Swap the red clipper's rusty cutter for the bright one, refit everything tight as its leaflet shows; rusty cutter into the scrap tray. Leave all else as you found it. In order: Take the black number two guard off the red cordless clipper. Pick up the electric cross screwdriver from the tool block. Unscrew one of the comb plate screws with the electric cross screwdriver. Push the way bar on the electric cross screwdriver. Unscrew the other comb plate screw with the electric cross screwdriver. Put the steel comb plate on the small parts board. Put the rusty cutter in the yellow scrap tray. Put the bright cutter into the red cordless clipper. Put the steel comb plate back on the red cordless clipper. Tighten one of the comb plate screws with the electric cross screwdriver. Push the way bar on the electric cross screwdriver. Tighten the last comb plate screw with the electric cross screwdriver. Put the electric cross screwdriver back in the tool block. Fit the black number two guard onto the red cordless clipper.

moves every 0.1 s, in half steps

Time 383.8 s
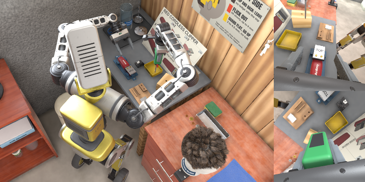C558 R543783486500600500495500600042e568730419 L500807514546557432417500444076e414770513

R475500513500536500500e483492517
R475500513500536500500e481492517
R473500514500534500500e481490515
R473500512500534500500
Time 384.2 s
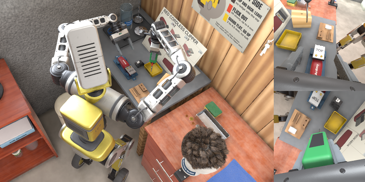C558 R537784490500600499522501597042e564728423 L500807514546557432417500444076e414770513

R475498511500536500500
R475498513500536500500
R475498513500534500500
R473500512500534500500
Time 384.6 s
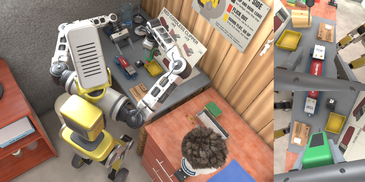C558 R532784492500600499548501588042e559727426 L500807514546557432417500444076e414770513

R473500512502534500500
R475500513500534500500
R473500514500536500500
R467502516500534500500
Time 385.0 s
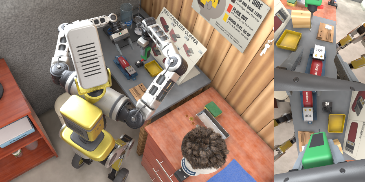C558 R526785495500600499570501571042e555726430 L500807514546557432417500444076e414770513

R453506523500532500500e459494524
R440514530500526500500
R428520536500514500500
R428524536
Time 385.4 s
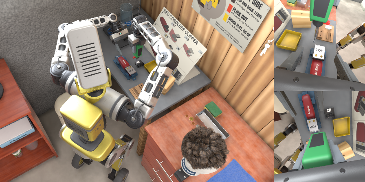C558 R513788502500600499582501557042e544727438 L500807514546557432417500444076e414770513

R451528523502502500500
R478528509
R494514502
hold
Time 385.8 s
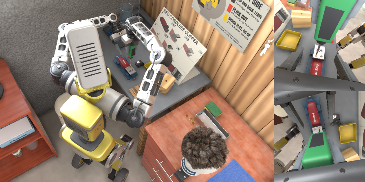C558 R506793505500600500583500556042e539730442 L500807514546557432417500444076e414770513

R500498500
hold
hold
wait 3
L509498485
